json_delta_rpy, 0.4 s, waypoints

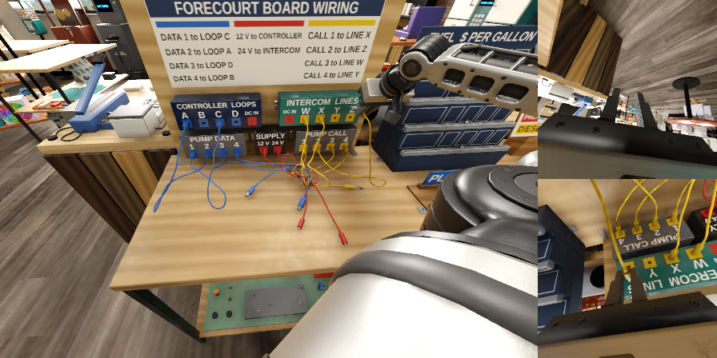R 351 -624 226, 52 -37 -77, 57 82 0, 12. L 445 329 242, 65 0 -76, 0 100 0, 27. Base. Head -40 43. Camera 104 -53 471, 56 -47 -68, -64 -77 0

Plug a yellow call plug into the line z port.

{"right": {"position": {"x": 6.2, "y": -5.0, "z": -36.3}, "rotation": {"roll": 0.3, "pitch": 0.4, "yaw": -0.8}, "grip": 0.00}, "left": {"position": {"x": 0.1, "y": 0.0, "z": 0.0}}, "base": {"forward": 0.1, "left": 0.0, "turn_left": 0.0}, "head": {"pan": 0.1, "tilt": 0.0}}
